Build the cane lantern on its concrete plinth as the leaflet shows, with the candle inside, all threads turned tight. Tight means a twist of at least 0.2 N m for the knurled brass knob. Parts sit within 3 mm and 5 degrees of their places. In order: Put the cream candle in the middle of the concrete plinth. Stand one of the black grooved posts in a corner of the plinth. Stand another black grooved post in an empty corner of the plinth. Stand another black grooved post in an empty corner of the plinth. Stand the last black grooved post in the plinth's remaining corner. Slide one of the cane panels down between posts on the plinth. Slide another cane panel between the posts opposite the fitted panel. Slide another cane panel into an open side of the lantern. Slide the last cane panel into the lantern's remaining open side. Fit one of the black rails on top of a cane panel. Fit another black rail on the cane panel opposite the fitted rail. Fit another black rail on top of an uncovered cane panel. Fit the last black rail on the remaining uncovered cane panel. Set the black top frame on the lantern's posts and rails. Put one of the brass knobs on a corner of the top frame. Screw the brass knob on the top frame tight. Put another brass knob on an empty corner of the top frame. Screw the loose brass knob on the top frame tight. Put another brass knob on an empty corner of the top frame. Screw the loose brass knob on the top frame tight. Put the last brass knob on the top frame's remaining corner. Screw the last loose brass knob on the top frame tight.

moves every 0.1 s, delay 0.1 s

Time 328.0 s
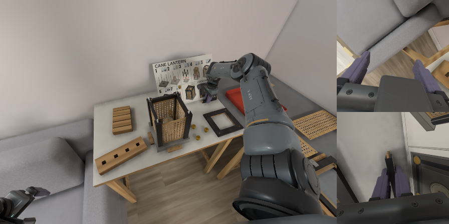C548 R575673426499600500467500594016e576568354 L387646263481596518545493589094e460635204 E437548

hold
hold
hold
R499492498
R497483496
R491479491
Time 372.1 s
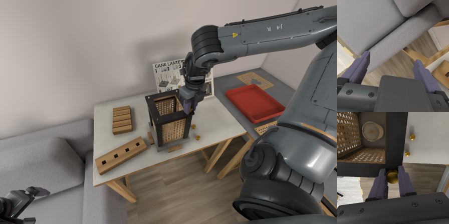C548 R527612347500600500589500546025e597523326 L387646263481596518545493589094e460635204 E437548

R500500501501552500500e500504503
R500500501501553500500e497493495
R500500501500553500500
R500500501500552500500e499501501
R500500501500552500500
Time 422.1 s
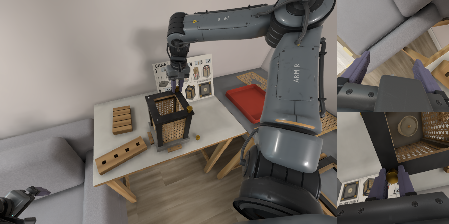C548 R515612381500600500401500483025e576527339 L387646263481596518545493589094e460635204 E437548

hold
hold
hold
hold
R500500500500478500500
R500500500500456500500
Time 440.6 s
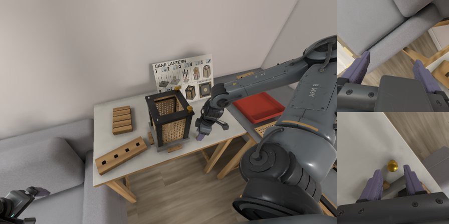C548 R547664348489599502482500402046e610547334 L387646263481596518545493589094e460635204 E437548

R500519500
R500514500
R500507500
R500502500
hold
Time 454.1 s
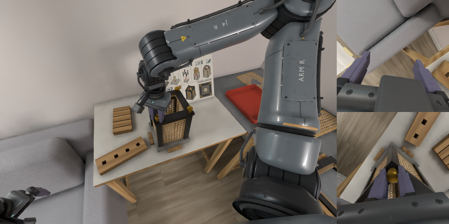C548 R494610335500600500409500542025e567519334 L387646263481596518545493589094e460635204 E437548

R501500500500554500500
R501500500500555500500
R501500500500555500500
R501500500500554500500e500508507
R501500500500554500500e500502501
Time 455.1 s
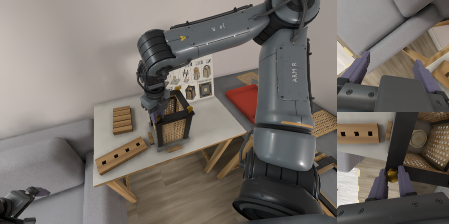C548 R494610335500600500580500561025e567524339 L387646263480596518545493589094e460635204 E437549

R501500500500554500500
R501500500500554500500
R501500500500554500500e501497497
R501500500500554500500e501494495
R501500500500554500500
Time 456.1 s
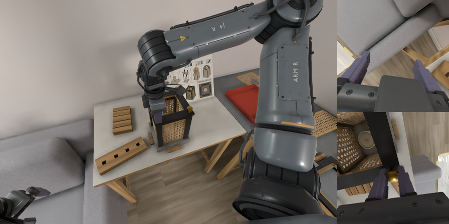C548 R494611335500600500516500401025e567523338 L387646263480596518545493589094e460635203 E437548

R501500500501554500500
R500500500500554500500e500501501
R500500500500552500510e500496496
R501500500501536500509
R501500500500516500500
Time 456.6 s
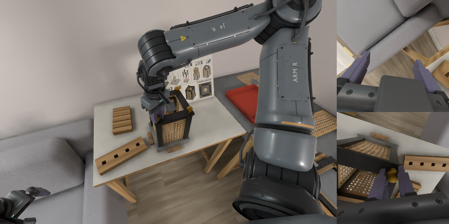C548 R494611335500600500427500431025e567524338 L387646263481596518545493589094e460635203 E437548

hold
hold
hold
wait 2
R500500500500477500500
R500500500500454500500
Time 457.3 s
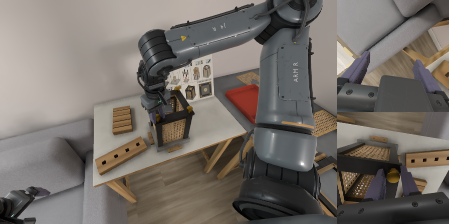C548 R494610335500600500425500433034e567524338 L387646263481596518545493589094e460635204 E437548

R500500500500446500500
R500500500500446500500
R500500500500446500500
R500500500500446500500
R499500500500445500500
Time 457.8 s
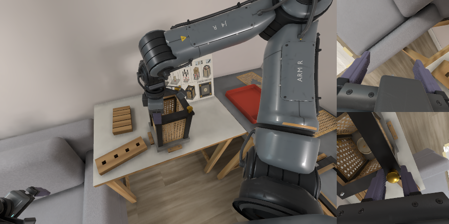C548 R494610335500600500517500401034e567520335 L387646263481596518545493589094e460635204 E437548

R500500500501445500500
R500500500501446500500e500501502
R500500500500446500500
R500500501500446500500
R500500500500445500500e500502501
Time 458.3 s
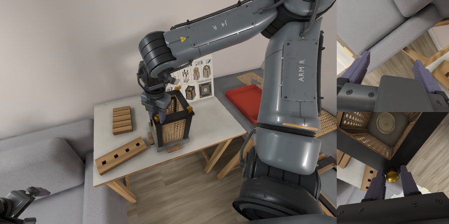C548 R494611335500600500594500465034e566519334 L387646263481596518545493589094e460635203 E437548

R500500500500446500500e500504503
R500500500500446500500
R500499500500445500500e499496497
R500500500500445500500e500503503
R500500500500446500500
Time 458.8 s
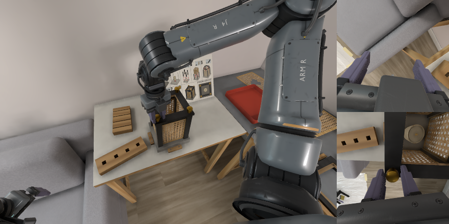C548 R494611335500600500577500563034e566518333 L387646263481596518545493589094e460635203 E437548

R500500500500446500500e499497497
R500500500500446500500e500503502
R500500500500446500500e501505504
R500500500500445500500
R500500500500445500500e499496496
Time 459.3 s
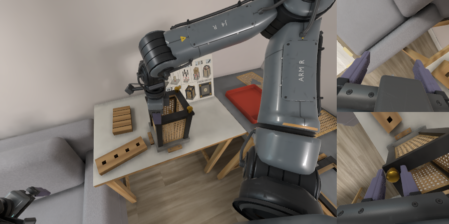C548 R494611335500600500485500599034e567519334 L387646263481596518545493589094e460635203 E437549

R500500500500446500500e500502502
R500500500500446500500
R500500500500445500500e499497497
R500500500500449500500
R500500500500469500500
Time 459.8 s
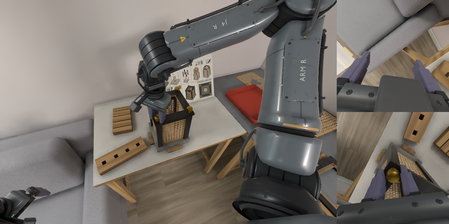C548 R494611334500600500407500538034e566518333 L387646263481596518545493589094e460635203 E437548

R500500500500489500500
hold
R500500500500501500467
hold
hold
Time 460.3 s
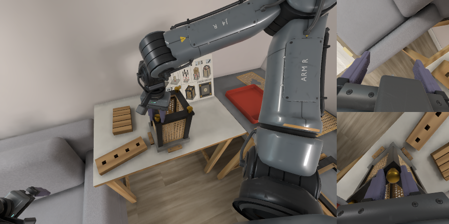C548 R494611335500600500402500521034e566517332 L387646263481596518545493589094e460635204 E437548

hold
hold
hold
R501500500500503500500
R501500500500522500500
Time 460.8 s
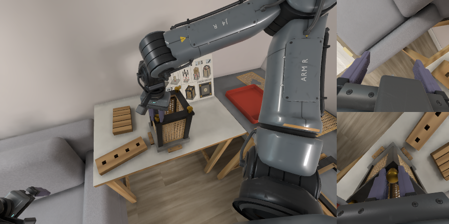C548 R494611335500600500402500521025e566517332 L387646263481596518545493589094e460635204 E437548

R501500500500543500500
R501500500500553500500
R501500500500554500500
R501500500500554500500
R501500500500554500500e501509508
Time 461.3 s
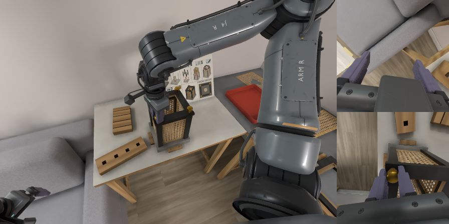C548 R494611335500600500450500587025e567519334 L387646263481596518545493589094e460635204 E437548

R501500500500555500500
R501500500500555500500
R501500500500554500500
R501500500500554500500
R501500500500554500500e500499499
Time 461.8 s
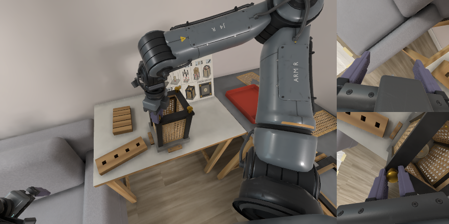C548 R494611335500600500550500587025e567523338 L387646263480596518545493589094e460635203 E437548

R501500500500553500500
R501500500500554500500
R501500500500554500500
R501500500500554500500e500499499
R501500500500554500500e501495496
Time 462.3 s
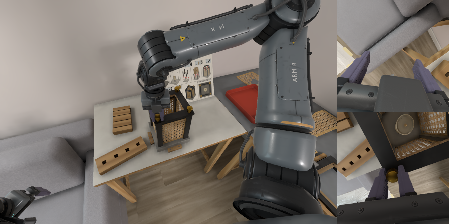C548 R494611335500600500600500503025e567524339 L387646263481596518545493589094e460635203 E437548

R501500500500554500500
R501500500500554500500
R501500500500554500500e501500500
R501500500500553500500e500496497
R501500500500554500500
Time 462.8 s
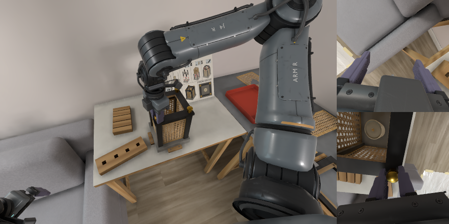C548 R494611335500600500554500416025e567524338 L387646263481596518545493589094e460635203 E437548

R501500500500554500500
R501500500500554500500e500500500
R501500500500554500500e500496496
R501500500500554500500
R501500500500550500510
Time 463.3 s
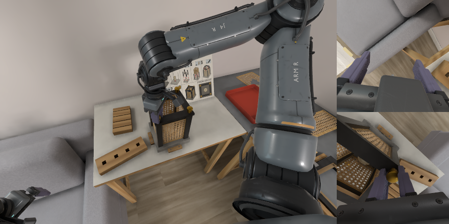C548 R494611335500600500456500410025e567523338 L387646263481596518545493589094e460635203 E437548

R501500500500532500509
R501500500500512500500
R501500500500503500500
hold
hold
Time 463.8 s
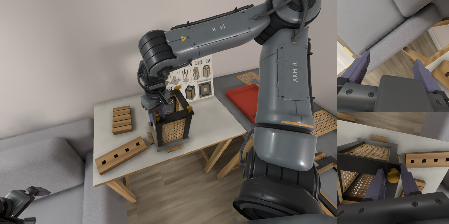C548 R494611335500600500424500435034e567524339 L387646263481596518545493589094e460635204 E437548

hold
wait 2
R500500500500477500500
R500500500500454500500
R500499500500446500500
R499499500501446500500
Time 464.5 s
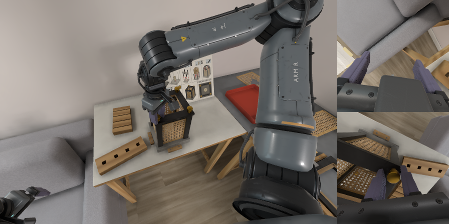C548 R494611335500600500451500413034e567523338 L387646263481596518545493589094e460635204 E437548

R499500500501446500500
R500500500500446499500
R501500500500446499500
R500500500500446500500
R500500500500446500500e500497498
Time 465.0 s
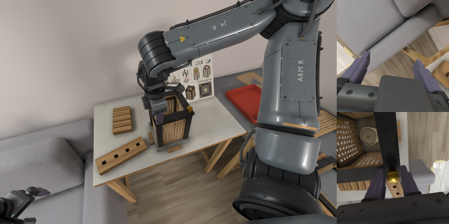C548 R494611335500600500549500413034e566519334 L387646263481596518545493589094e460635204 E437548

R500500500500446500500e501504504
R500500500500446500500
R500500500500446500500
R500500500500446500500e500500500
R500500500500446500500e501505504
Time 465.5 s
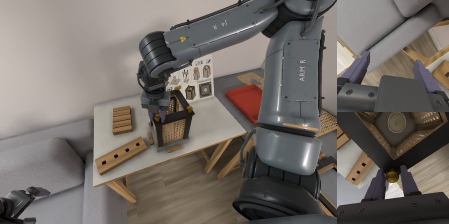C548 R494611334500600500600500498034e566518333 L387646263481596518545493589094e460635203 E437548

R500500501500446500500
R500500500500446500500e499497498
R500500500500446500500e500503503
R500500500500446500500
R500500500500446500500
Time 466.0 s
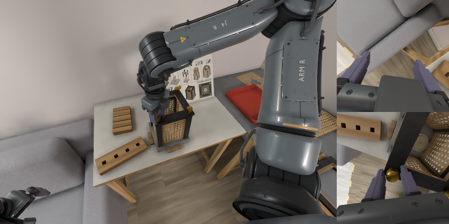C548 R494611335500600500554500584034e566519334 L387646263481596518545493589094e460635204 E437548

R500499500500446500500e500500500
R500500500500446500500e500505505
R500500500500446500500
R500500500500446500500
R500500500500446500500e500502501
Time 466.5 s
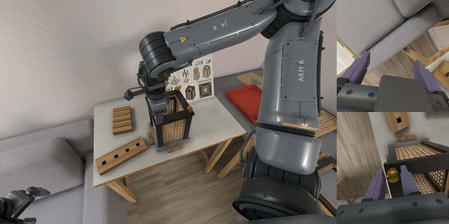C548 R494611335500600500455500589034e566519334 L387646263481596518545493589094e460635203 E437548

R500500500500446500500e500505504
R500500500500450500500
R500500500500469500500
R500500500500489500500
hold
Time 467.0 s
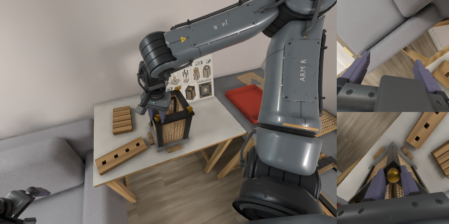C548 R494611335500600500403500525034e566518333 L387646263481596518545493589094e460635203 E437548

R500500500500500500467
hold
hold
hold
hold
hold
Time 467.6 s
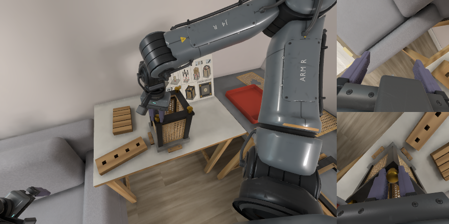C548 R494611335500600500402500520025e566518333 L387646263481596518545493589094e460635203 E437548

R501500500500504499500
R501500500500523499500
R501500500500543500500
R501500500500552500500
R501500500500554500500e501509508
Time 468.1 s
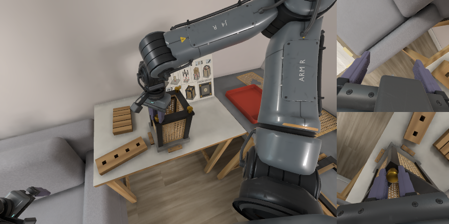C548 R494611335500600500410500543025e566519334 L387646263481596518545493589094e460635203 E437548

R501500500500554500500
R501500500500554500500
R501500500500554500500
R501500500500554500500
R501500500500554500500
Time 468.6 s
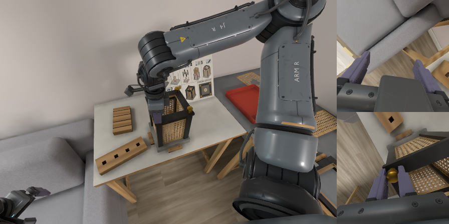C548 R494611335500600500500500600025e567523337 L387646263480596518545493589094e460635203 E437548

R501500500500554500500e501500500
R501500500500554500500
R501500500500554500500
R501500500500554500500
R501500500500554500500e501497497
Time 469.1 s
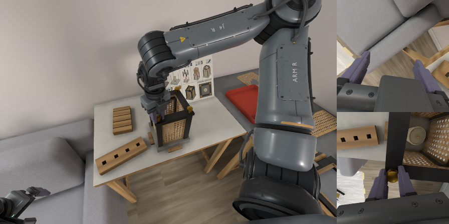C548 R494611335500600500580500560025e567524338 L387646263481596518545493589094e460635203 E437548

R501500500500553500500
R501500500500554500500
R501500500500554500500
R501500500500554500500e501498499
R501500500500554500500e501494496
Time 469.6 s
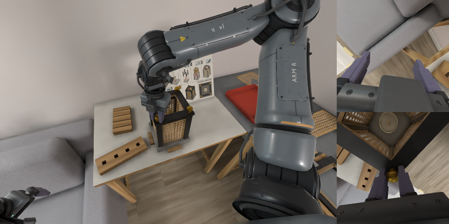C548 R494611335500600500589500454025e567525339 L387646263481596518545493589094e460635204 E437548

R501500500501554500500
R501500500501554500500
R501500500500554500500e501500500
R501500500500554500500e501496497
R501500500500553500500
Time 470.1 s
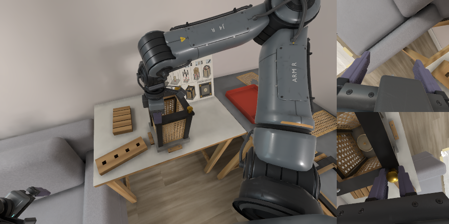C548 R494611335500600500506500400025e567524338 L387646263481596518545493589094e460635203 E437548

R501500500500554500500
R501500500500551500510
R501500500500532500509
R501500500500512500500
hold
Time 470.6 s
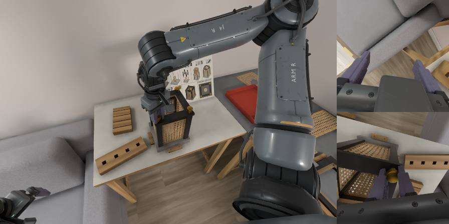C548 R494611335500600500426500432025e567525339 L387646263481596518545493589094e460635203 E437548

R501500500500500500500
hold
hold
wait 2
R500500500500477500500
R499500500500455500500
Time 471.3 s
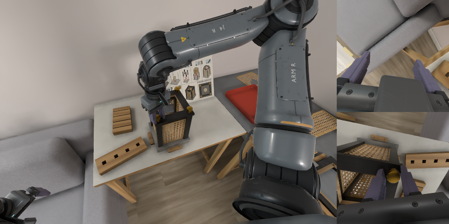C548 R494611335500600500425500434034e567525339 L387646263481596518545493589094e460635203 E437548

R500500500500447500500
R500500500500446500500
R500500500501446500500
R500500500501446500500
R500500500500446500500
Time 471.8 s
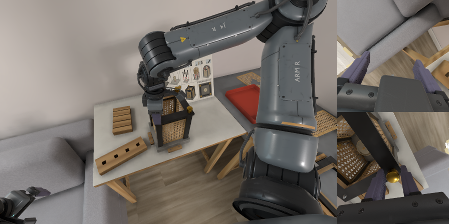C548 R494611335500600500500500400034e567522336 L387646263481596518545493589094e460635203 E437548

R500500500500446500500
R500499500500447500500
R500500500500447499500
R500500501500446500500e499503502
R500500500500446500500e502506505
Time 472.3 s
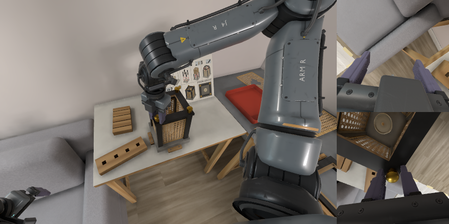C548 R494611334500600500590500457034e566518333 L387646263481596518545493589094e460635203 E437548

R500500500500446500500
R500500500500446500500e499496497
R500500500500446500500e501503502
R500500500500446500500
R500500500500446500500
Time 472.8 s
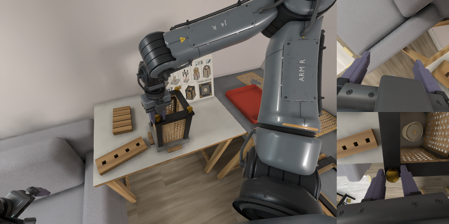C548 R494611335500600500583500556034e566519334 L387646263481596518545493589094e460635204 E437548

R500499500500447500500e500502503
R500500500500447500500
R500500501500446500500e500499499
R500500500500446500500
R500500500500446500500e501503503
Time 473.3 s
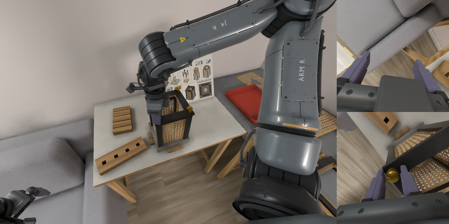C548 R494611335500600500496500600034e566518334 L387646263481596518545493589094e460635203 E437548

R500500500500446500500
R500500500500446500500
R500500500500446500500e500503502
R500500500500450500500
R500500500500469500500e500502502
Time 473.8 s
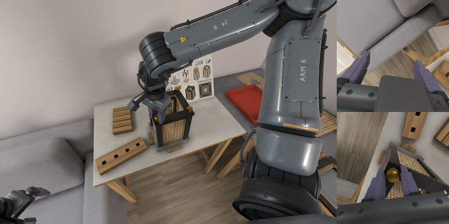C548 R494611335500600501418500557034e566519334 L387646263481596518545493589094e460635203 E437548

hold
hold
R500500500500500500467
hold
hold
hold
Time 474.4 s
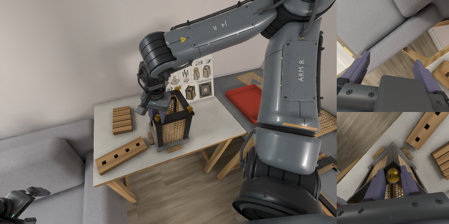C548 R494611335500600500402500522034e567519334 L387646263481596518545493589094e460635203 E437548

hold
hold
R501500500500504499500
R501500500500523500500
R501500500500543500500
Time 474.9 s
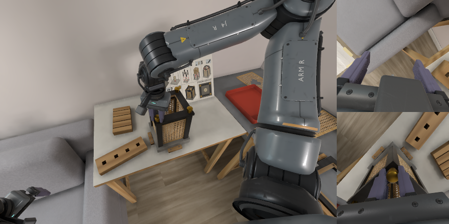C548 R494611335500600501403500524025e566519334 L387646263481596518545493589094e460635203 E437548

R500500500500552500500
R500500500500554500500
R500500500500554500500
R500500500500553500500e501510508
R500500500500554500500
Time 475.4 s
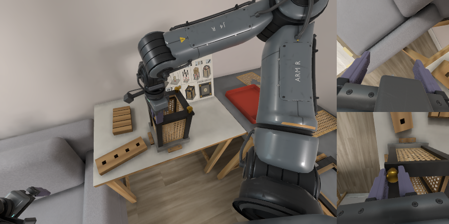C548 R494611335500600501462500592025e566522337 L387646263481596518545493589094e460635203 E437548

R500500500500554501500
R500500500500554501500e502498498
R500500500500554500500
R500500500500554500500
R500500500500553500500
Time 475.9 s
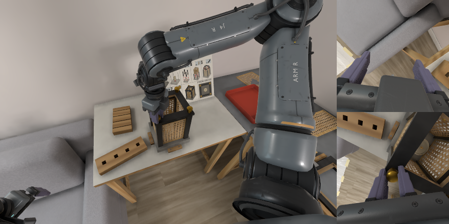C548 R494611335500600501551500586025e566524338 L387646263481596518545493589094e460635204 E437548

R500500500500554500500e501496497
R500500500500554500500
R501500500500553500500
R501500500500553501500
R500500500500554501500e501499499
